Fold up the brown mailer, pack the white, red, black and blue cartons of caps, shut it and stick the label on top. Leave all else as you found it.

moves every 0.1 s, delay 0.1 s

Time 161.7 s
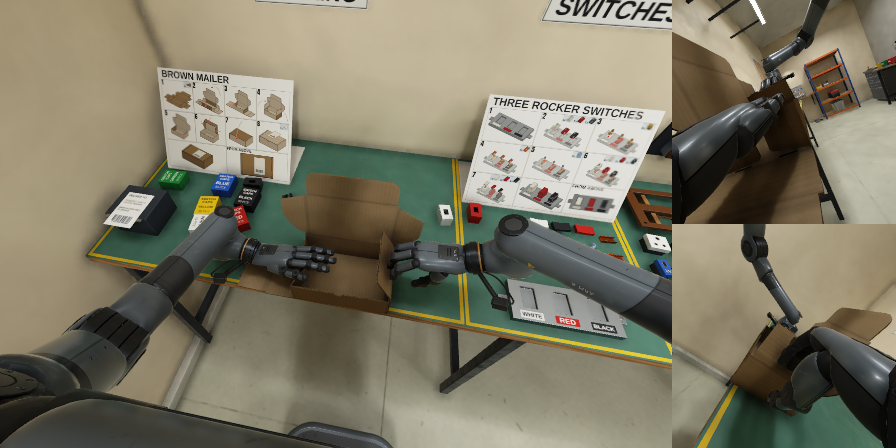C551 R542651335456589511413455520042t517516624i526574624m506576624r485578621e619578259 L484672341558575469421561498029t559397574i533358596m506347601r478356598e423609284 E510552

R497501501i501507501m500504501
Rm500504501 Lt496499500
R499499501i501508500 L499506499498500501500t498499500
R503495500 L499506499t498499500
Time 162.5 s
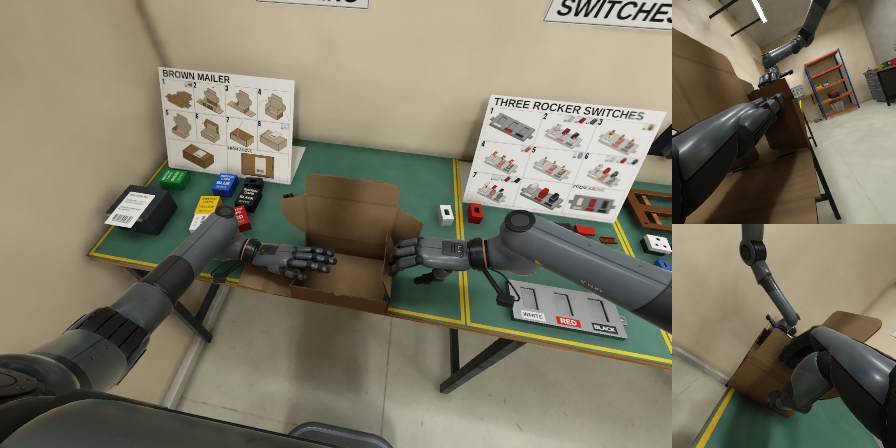C551 R542647335456589510413455520048t517516624i527581625m506581625r485578621e621575258 L484672341557575467420560497028t558397574i533358596m506347601r478357598e423609285 E510552

R485501504i500501500 Lr501501502
R484505504
R485509503i500503500 Lt499500500r501500501
R487511503i500503500
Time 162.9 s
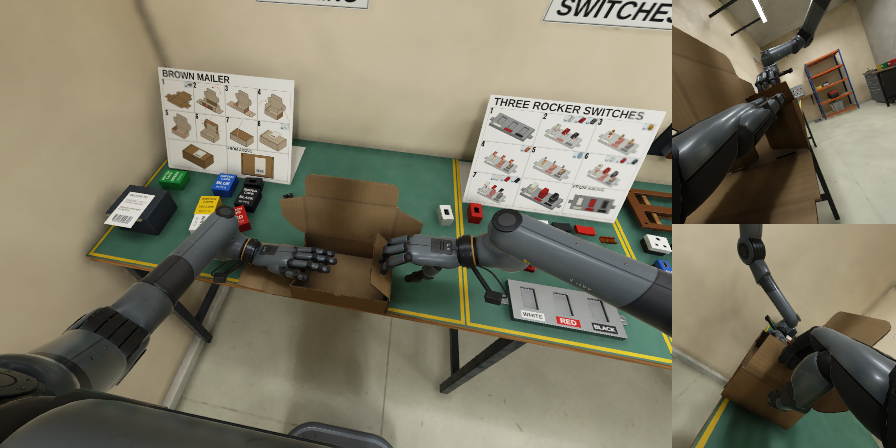C551 R537647336456589510413455520046t517516624i526578625m506579625r485578621e620576260 L484672340557575467420560497028t558397574i533358596m506347601r478356598e423609285 E510552

R488513503e493506509 Lr501500500
R490515503499500499500 L499507500r501501501
R493513503499500498500i500500499 Lt499500500r501501501
R497508502i500498500m500501500
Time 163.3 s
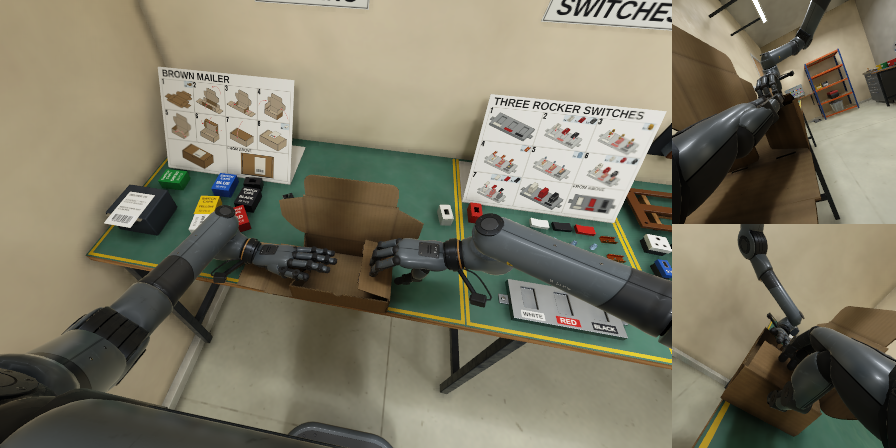C551 R533652336457590510413456520046t517516624i527581625m506577624r485578621e617579264 L484672341557575467420560497028t557397574i533358596m506347601r478355597e423609285 E510552

Ri500498500 Lt499499500r501501501
Lr501501501
Ri500499500
Lt500501500
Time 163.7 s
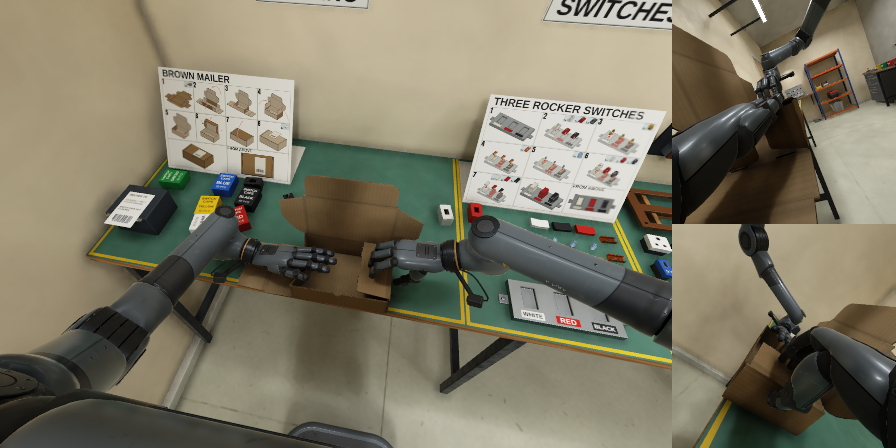C551 R533653337457590510412456520046t517516624i526579625m506578624r485578621e616579265 L484672341557575467420560497028t558396574i533358596m506347601r478356597e423609285 E510552

R498503502499500497500 Lt501501500
R497505503498499490500m500501501 Lt501501500r501501502
R495507504496499484500 Lt500500501
R495508504496500482500 Lt500500501r501502501
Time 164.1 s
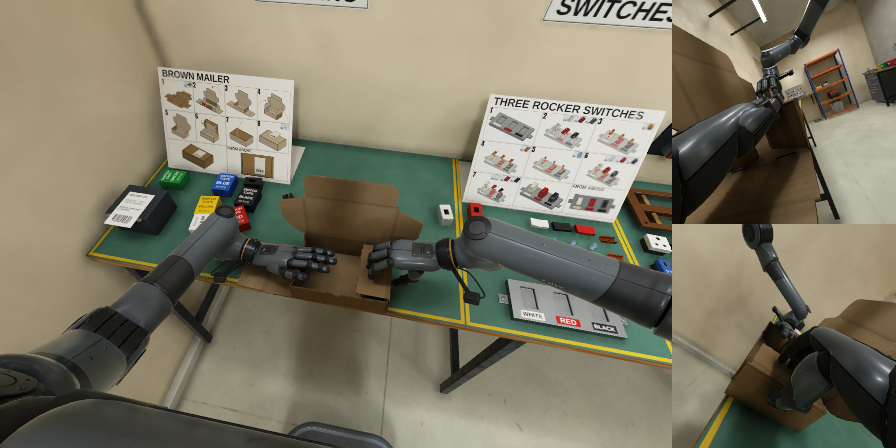C551 R532654337466594508408465520046t517516624i526578625m506578624r485578621e616576267 L484672341557575467420560497028t558397573i533358596m506347601r478355597e423609285 E510552

R495510504496500483500 Lt500500501r501502502
R497512503496500484500e484473530 Lr501500500
R499513502497500485500e483476527 Lr501500500
R501514502497500488500e484484521 Lt501501500
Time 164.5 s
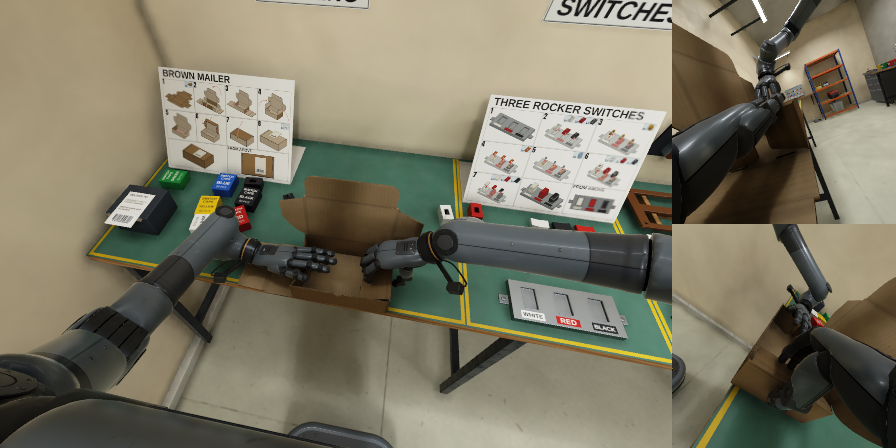C551 R531658338490599502403490522046t517516624i526578625m506579625r485578621e612564280 L484672340557575467420560497028t559397574i533358596m506347601r478356597e423609285 E510552

R502515501498500491500m500499500e487493514 Lr501501501
R504514501498500493500e491496509 Lt499500500
R504510501499500495500e494498506
R503506501m500498500 Lt502501501
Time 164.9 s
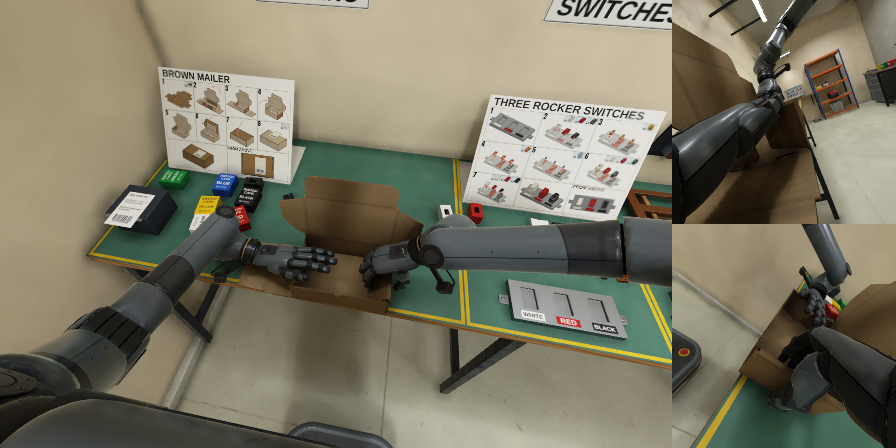C551 R533664338502600500402502522046t517516624i526578625m506579625r485578621e606560287 L484672340557575467420560497028t557397574i533358596m506347601r478356597e423609285 E510552

Lt502501501
Ri500499500 Lt499500501r501500500
Lt499500500r501500500
Rt500505500i500500501m500499500r500495500 Lr501500500
R501502501t500511500i500501500r501489500
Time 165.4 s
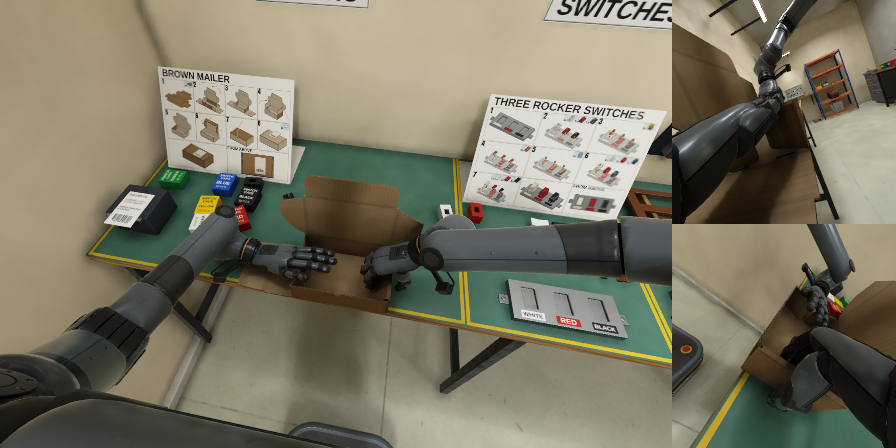C551 R533664337504600500402504522045t517516624i526578625m506578625r485578621e605560287 L484672340557575467420560497028t557397574i533358596m506347601r478356597e423609285 E510552

R502502501t500512500r501491500 Lt501500500r501500501
R503502501499501499500t500512500r500501499 Lt502500500r501500501
Rt500506500i500499500m500499500r500499499 Lt501500500r501501501
R502501501t500505498i499494499m500496499r500497499 Lr501503503
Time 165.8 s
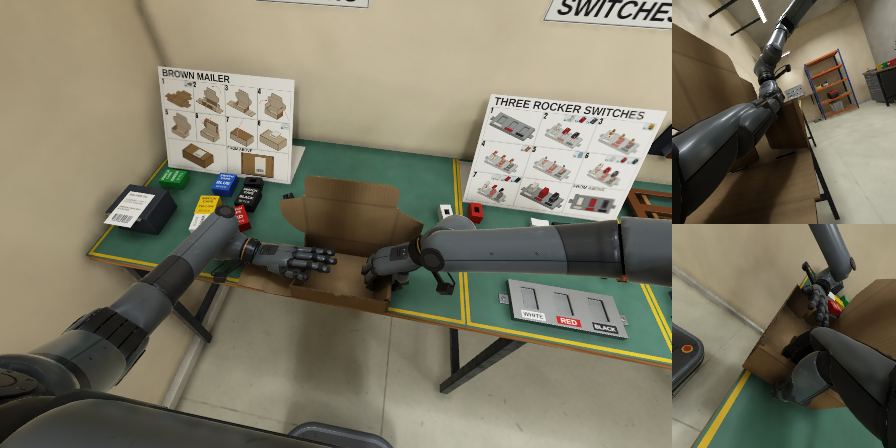C551 R534665337504600499403504522032t517530624i526579625m506578625r485575622e606560287 L484672340557575467420560497028t559397574i533358596m506347601r478354596e423609284 E510552

R503502501t501513495i499487498m500492498r500497499 Lt500500501r501502502
R503502500t502522491i499483497m500490498r500496499 Lr501501501
R503501501500500499500t503521491i499486497m500491498r500495499 Lr501500500
R503501501t503520492i499487497m500491498 Lt500500501r501500500
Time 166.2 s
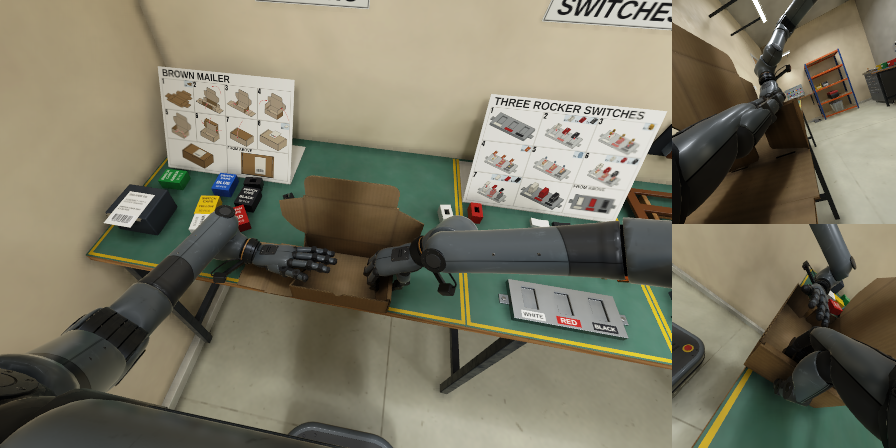C551 R535665337504600499403504522021t517535622i526572624m506573624r485574621e606560287 L484672340557575467420560497028t559397574i533358596m506347601r478356597e423609284 E510552

Ri499486497 Lt499500501r501500500
R503502501r500495499 Lt498500501r501500500
Rt503519492m500492498 Lr501500501
R501501501i499488497r500496499 Lr501501501
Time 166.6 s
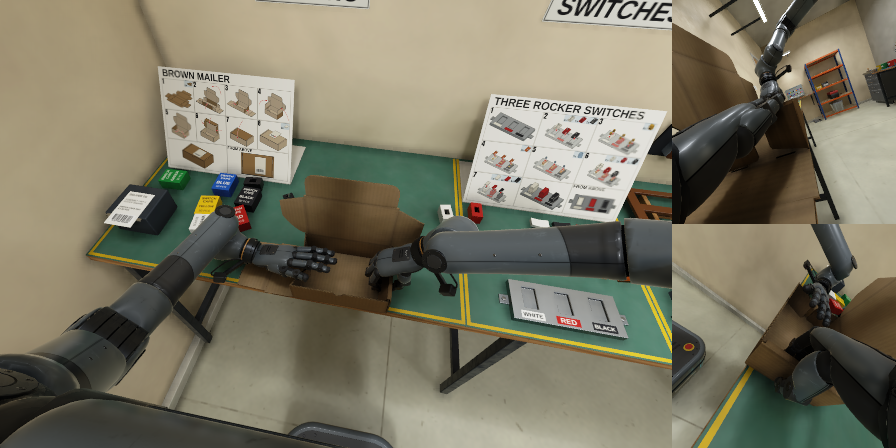C551 R535665337505600499403505522015t517538621i526569624m506570624r485571620e606560286 L484672340557575467420560497028t558397574i533358596m506347601r478356596e423609284 E510552

Lr501501501
Lr501501501
Rt502518493i499489498m500494499 Lt501500500r501500501
Lr501501501
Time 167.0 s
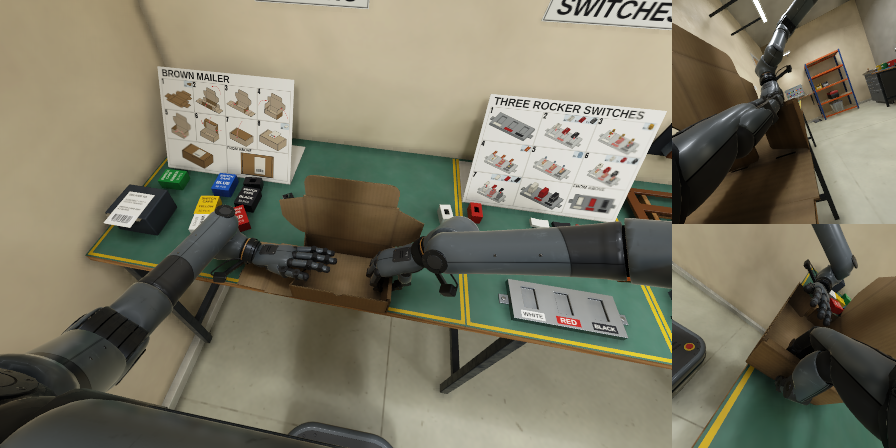C551 R536665337505600499403505522011t517540621i525567623m506568623r485569620e606560286 L484672340557575467420560497028t557397575i533358596m506347601r478355596e423609284 E510552

R498500502m500494499r500498500 Lt501500499r501501501
Rt503518493i499489497m500494499r500498500 Lr501501501
Rt503519492i499489497m500494498 L499506500498500500500r501501500
Rm500494498r500499500 Lr501501501
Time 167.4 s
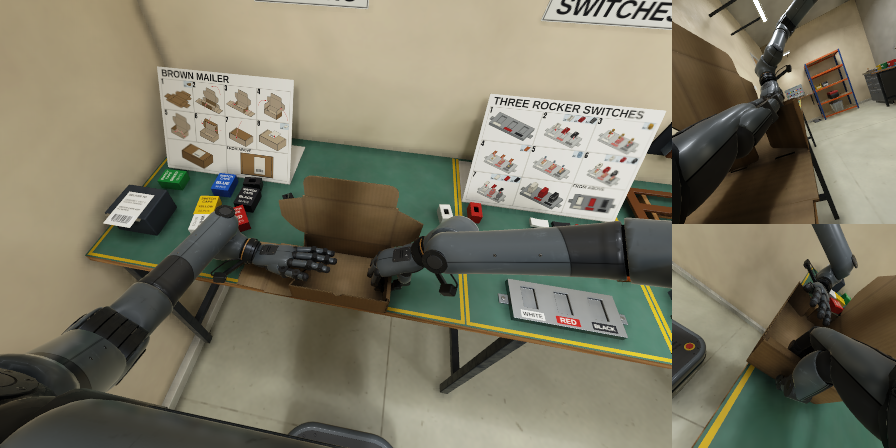C551 R535665337505600499403505522004t517543621i525563623m506564623r486566620e606559286 L484672340557575467420560497028t558397573i533358596m506347601r478356597e423609285 E510552

Ri499490497r500499500 Lr501501501
R497500501 Lt499500501r501502502
Rr500499500 Lr501501502
Rt503518492r500499500 Lr501502502
Rm500495498 Lr501501501
R499501501r500499500 Lr501500500
Lr501499499
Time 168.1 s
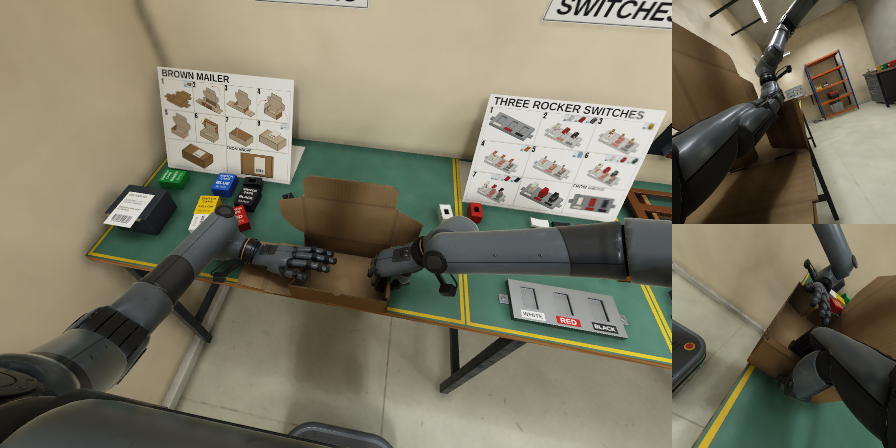C551 R535665337505600499403505522004t517542621i525563623m506564623r486565620e606559286 L484672340557575467420560497028t558397574i533358596m506347601r478358599e423609285 E510552

Ri499490496m500494498r500498500 Lr501499499
Lr501499500
Rt502512496i500493498m500496499r500499500 Lr501500500
Rt500503499i500498500m500499500r500500499 Lr501501501
Rt500499500i500501500m500501500r500501500 Lr501501501
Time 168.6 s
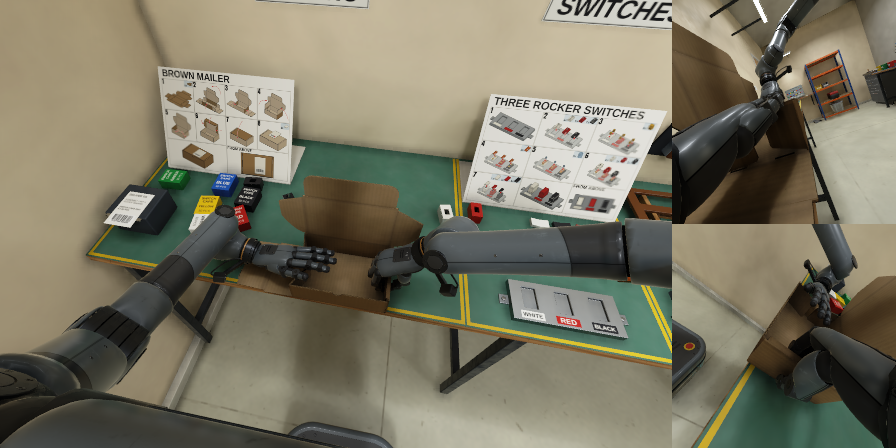C551 R536665337505600499403505522005t517542621i525563623m506564623r486565620e606560286 L484672341557575467420560497028t558397574i533358596m506347601r478356597e423609285 E510552

Rt500499500i500502500m500502500r500502500 Lr501500501
Rt500499500i500502500m500502500r500503500 Lr501500501
Rt500499500i500502500m500503500r500504500 Lr501501502
Rt500489500i501507500m500507500r499507500 Lr501500500
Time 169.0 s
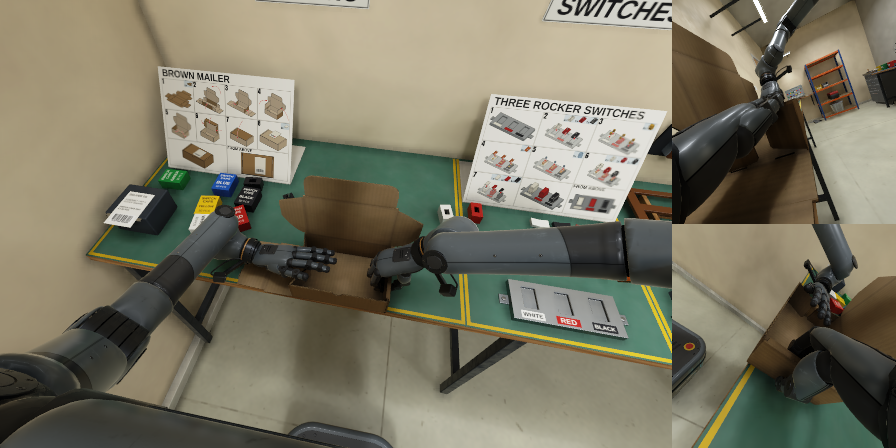C551 R536665337505600499403505522010t516539622i525565624m506566624r486567620e606560286 L484672341558575467420560497028t558397574i533358596m506347601r478355596e423609285 E510552

Rt501484501i501506501m500505501r500505501 Lr501501501
Ri500504501r500502501 Lr501501501
Ri500500501m500500501r500499501 Lr501502502
R500500502t500497501m500499500 Lr501500500
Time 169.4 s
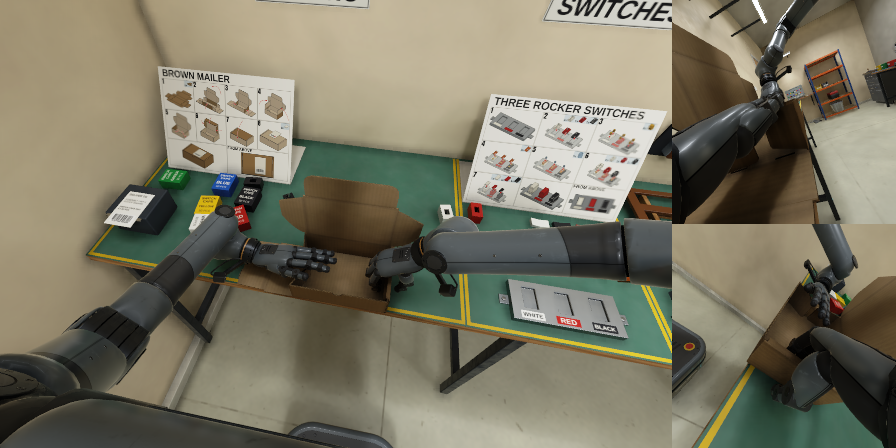C551 R535665337505600499403505522030t517525623i526571625m506572625r485573621e606560286 L484672341558575467420560497028t558397574i533358596m506347601r478356598e423609285 E510552

R499499502 Lr501499499
R498495502 L500507499r501499498
R499488501i500501500 Lr501499498
R500480501 Lr501500498
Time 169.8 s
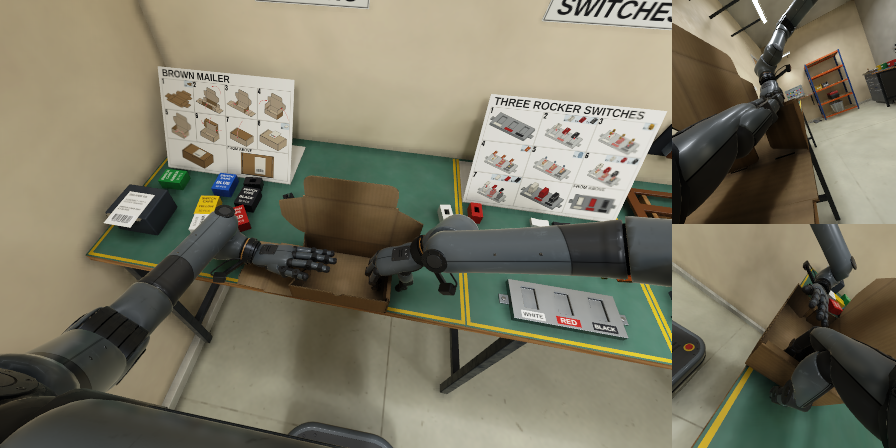C551 R535663337505600499403505522031t517523623i526570625m506571625r485571621e606559286 L484672341558575467420560497028t558397574i533358596m506347601r478356598e423609285 E510552

R501472501499501500500 Lr501499498
R501469501499504500500 Lr501499497
R502473501500508500500e508478494 Lt500500501r501499497
R504480500500512501500e509480493 Lr501499496
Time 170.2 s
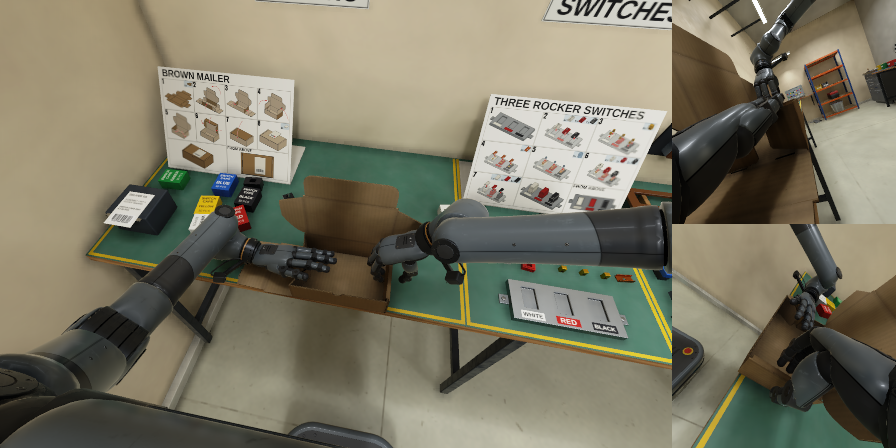C551 R535651337505600499404505526032t517523623i526571625m506571625r485571621e609552284 L484672341558575467420560497028t558397574i533358596m506347601r478357599e423609285 E510552

R505488499500516501500e510490490 Lr500498495
R505494498500518501500 Lr500497494
R504498497499518501500 Lr500497494
R504502497500517501500 Lr500497494
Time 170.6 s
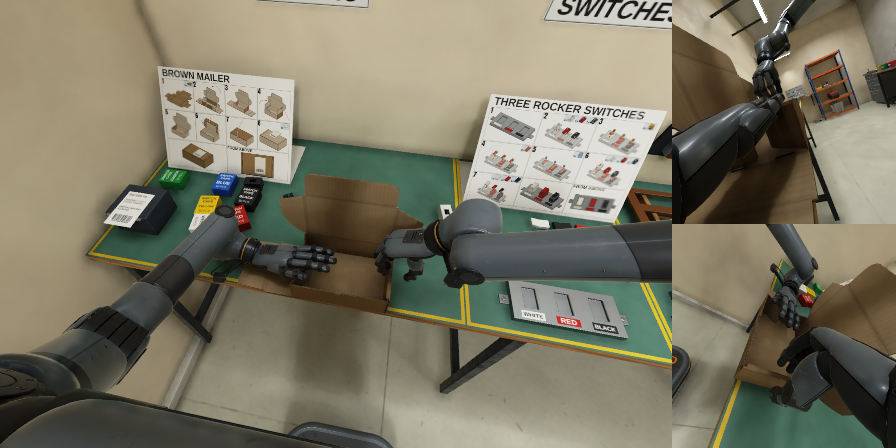C551 R537646335504600498413504548032t517523623i526571625m506571625r485571621e614548279 L484672340558575467420560496028t558397574i533358596m506347601r478354594e423609285 E510552

R503506498500514500500 Lr501498496
R502510499500511500500 Lr501501499
R500512500500506500500 Lr501501501
R500513500 Lt500500499r501502503
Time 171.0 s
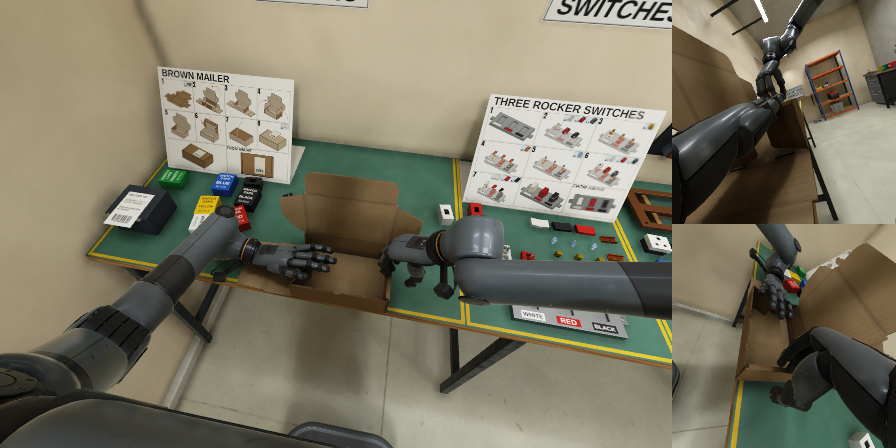C551 R539649334503600498423504564032t517523623i526571625m506571625r485571621e619557272 L484672340557574466420560496028t558397574i533358596m506347601r478353590e423609285 E510552

R500512501 Lr501502504
R501512500m500502501 Lr501502504
Rm500504503 Lt499500500r501502504
Lt500500501r501502503
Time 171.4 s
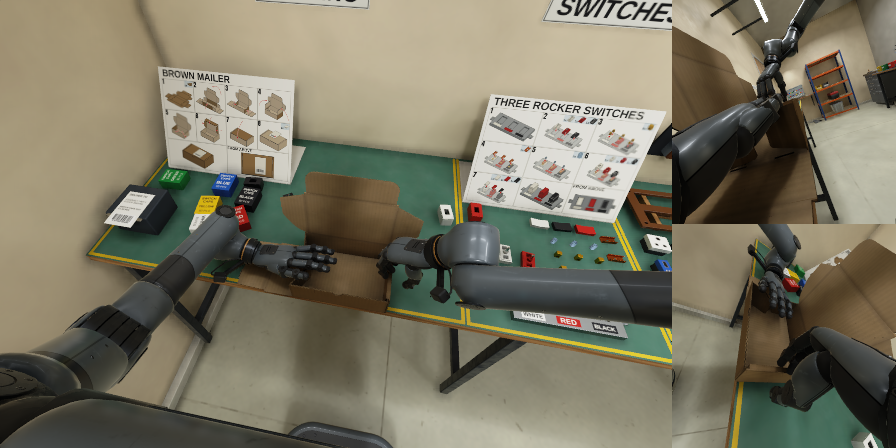C551 R538651335502600499424502564030t517523623i526571625m506567621r485571621e619561272 L484672341557575466420560496028t556396573i533358596m506347601r478354593e424609285 E510552

R503509499498501499500m500506504 Lr501502503
Rm500507504 Lt500500501r501502503
Rm500508505 Lt502501500r501502504
Rm500509505 Lt502501500r501502504
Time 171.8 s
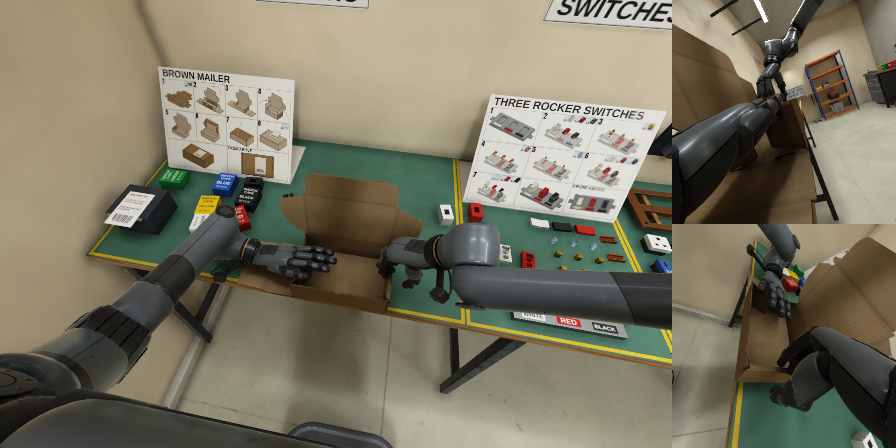C551 R538651335502600500424502565030t517523623i526571625m506567622r485571621e619561272 L484672341557575466420560496027t557396574i533358596m506347601r478356596e423609285 E510552

R502507499t500496500i500504500m500515506r500504500 L499502500r501502504
R498498499497502498500t500490500i501509500m500520505r499509500 L496491501500500501500r501502503
R492490500496506496500t500485500i501514500m500530504r499512500 L490482504502500503500t503501500r501501501
R481488502496510495500t500486500i501513500m500528501r499513500 L479478509506501506500t501500500r500499499
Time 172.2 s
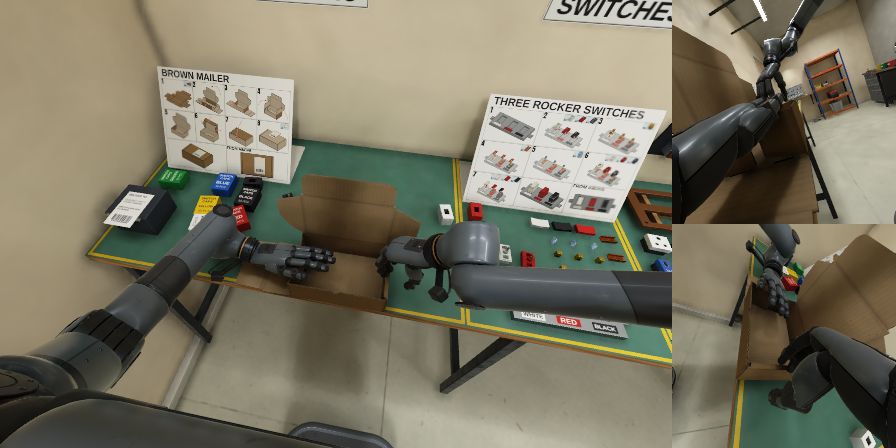C551 R537649334503600498426504567045t517517624i526578625m506579626r485578621e618560271 L482669340556576467419559497028t558397574i533358596m506347601r478358600e421609283 E510552

R473489503496513494500m500519498e484507519 L467482512509501509500t499500500r500498497
R470492502496516493500m500499498e479510523 L459486514511502512500
R472495504498517494500m500490499e477513522 L456489515512502513500
R477499504499518496500 L456489516513502514500
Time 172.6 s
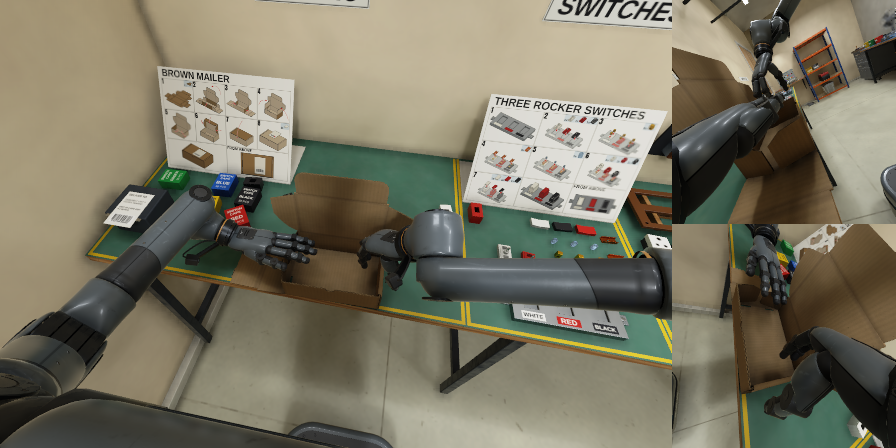C551 R527645335511599490442514581071t517505624i527588625m506597625r484588621e613563278 L468663346543587478411546506028t558397574i533358596m506347601r478356597e412604281 E510552

R482501505501518498500m500494500 L458489515513502513500
R485502505503519500500 L465491512510502511500
R487503505504519501500 L474494509508501508500
R488504505504519501500 L486497506505501505500
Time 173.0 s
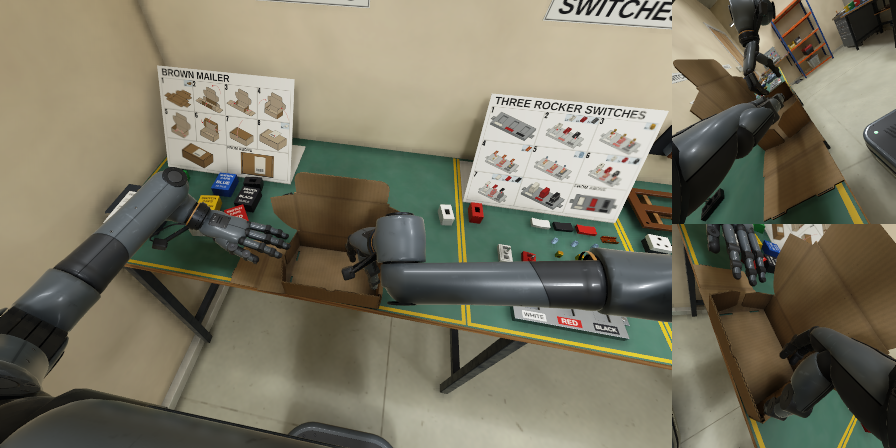C552 R519645337509599489468513594067t517505623i527588625m506589625r484588621e604571284 L450659353527596493405528515028t558397574i533358596m506347601r478356597e403598279 E510552

R488505505503518501500 L493499502
R488507505503517501500e481515506
R490512506503516500500e481514505
R493525506503512500500e482517501
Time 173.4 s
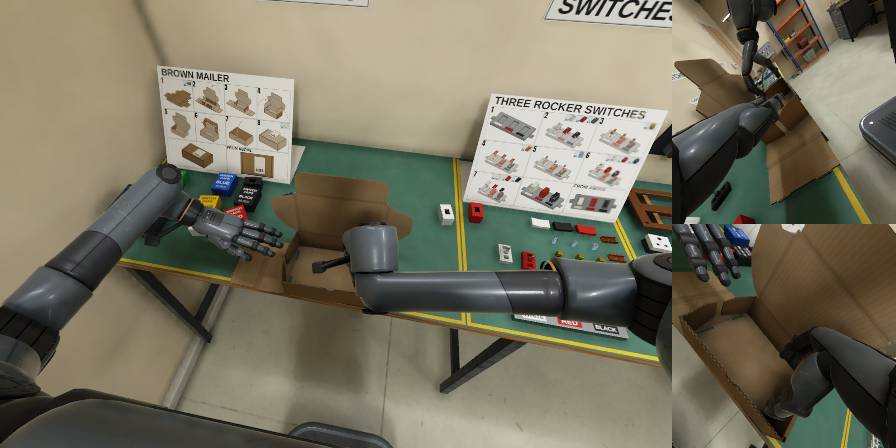C552 R513648340505600492494508599067t517505623i527588625m506589625r484588621e597578286 L447658354524597495404525516028t558397574i533358596m506347601r478356597e401596279 E510552

R496535506502507500500
R499539504
R501536501
R503527497 L501500499
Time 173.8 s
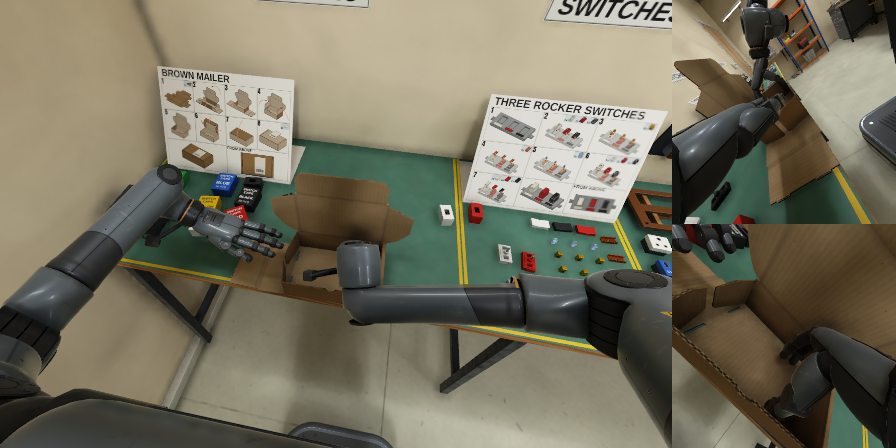C552 R512663342505600494503506600067t517505623i527588625m506589625r484588621e590586285 L447659354524597495404525516028t558397574i533358596m506347601r478356597e401596279 E510552

R504516494 L502500496500499501500
R506512488e506502496 L503500493
R509512483498499500500 L503500491500499502500
R512511481497499499500 L504500489500499502500e491497489
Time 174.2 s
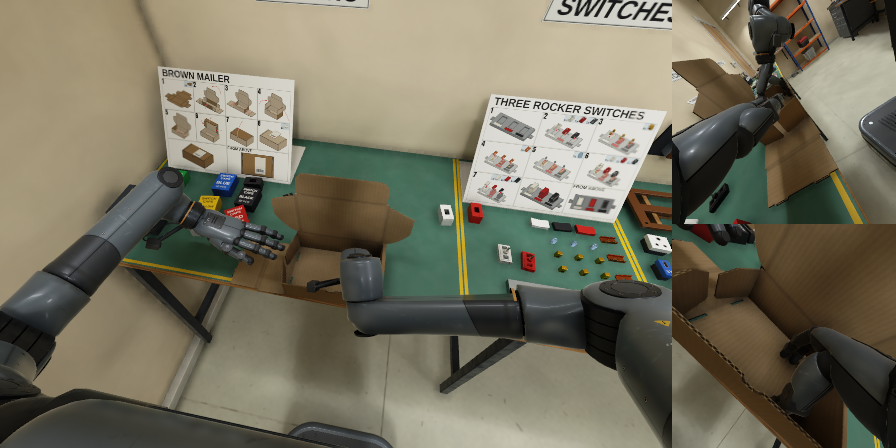C551 R513667341504600497502503600066t517507624i528590625m506590625r484588621e590589284 L448658352523597496404523515028t558397574i533358596m506347601r478356597e401596278 E510552

R513511480496499499500t500496500m500498500 L505500488501500502500
R513512481496499499500i500497500 L506500487500500502500
R511514483m500497500 L506499487500499503500
R509516486t499495499i500496500 L506499488
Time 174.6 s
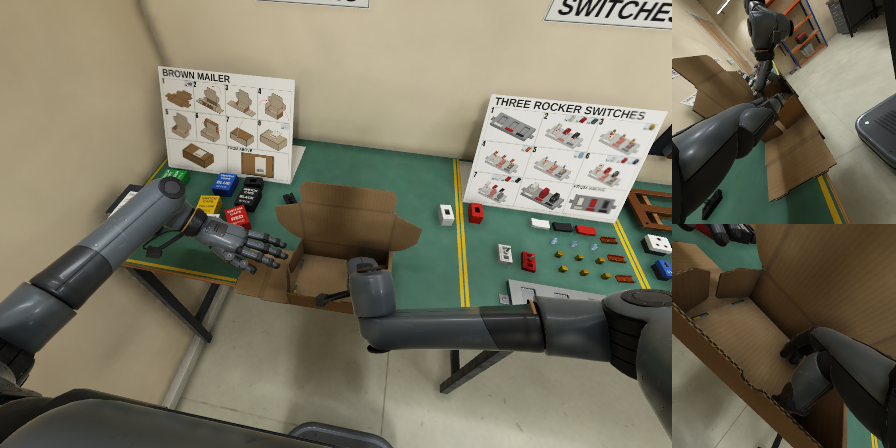C551 R517667335503600498500502600066t517507624i528590624m506590624r484588621e595589281 L450658346520598496403520515028t558397574i533358596m506347601r478356597e397596273 E510552

R507518489 L505500490500499502500
R506518491t499494499i499495501m500496501 L503500495
hold
Ri499494501
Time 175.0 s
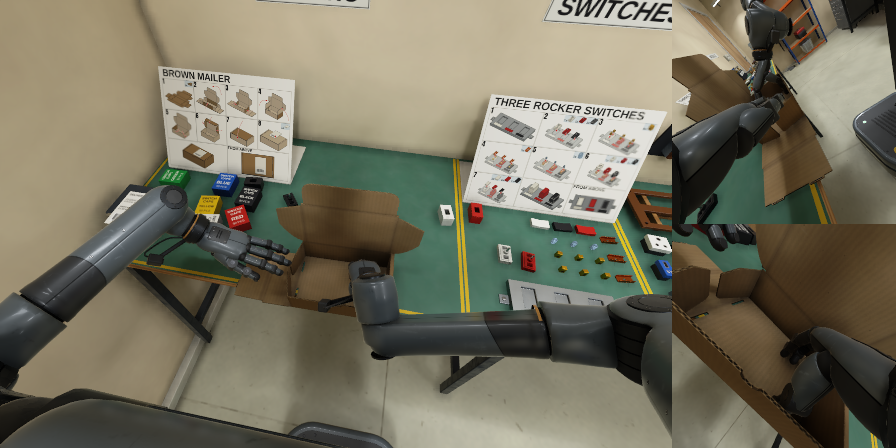C551 R517667334503600499500501600067t517507624i528591624m506590624r484588621e597589279 L452658342517598497402517514028t558397574i533358596m506347601r478356597e395595269 E510552

Rt500493499i499493501m500495501
hold
Rt500492499i499493501
Ri499493501m500495501 L501499500
Rt500491499
Ri499493501 L501499500
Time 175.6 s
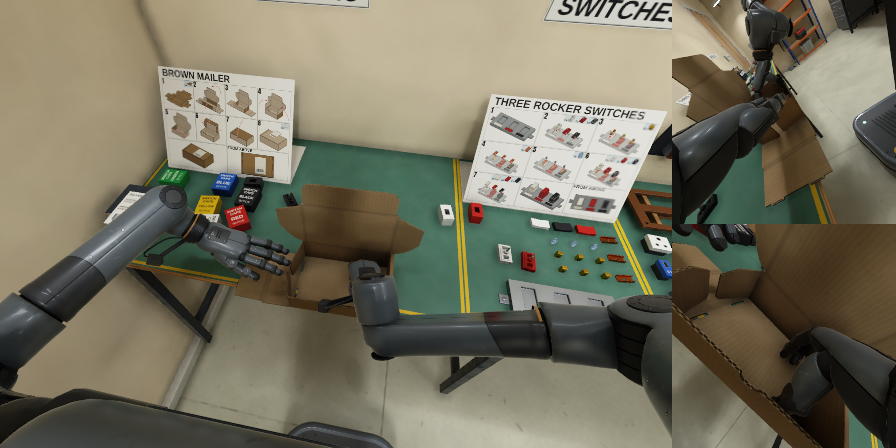C551 R517667334503600500500500600066t517507624i527589624m506589624r484588621e597589279 L452658342517598497403518514028t558397574i533358596m506347601r478356597e395595269 E510552

Ri499493501m500495501
Rt499491499i499493501
hold
R506516491t499491499m500496502
R505513492i499493501
R502510495t500498500i500497500m500498500
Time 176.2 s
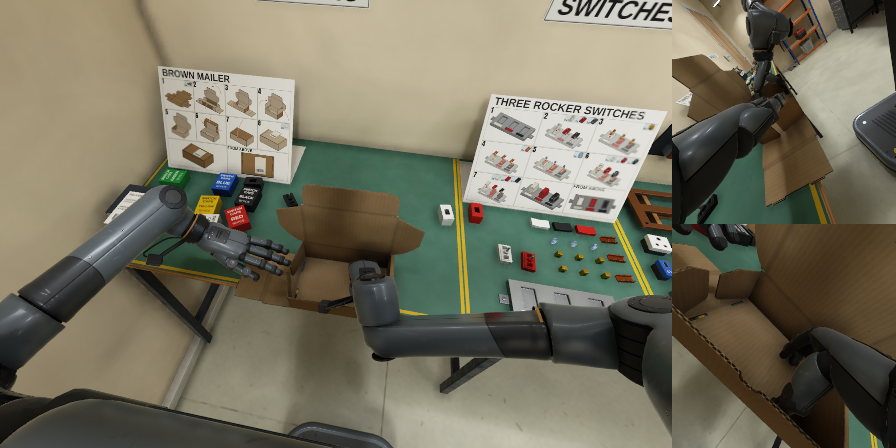C551 R517667333503600500500500600067t516504624i527588625m506588625r484588621e597589279 L452658342517598497403518514028t558397574i533358596m506347601r478356597e395595269 E510552

R498508500t501506501i500497500
R495506504t501510501
R491506507495499499500t500501500i500502500m500502500
R490509506
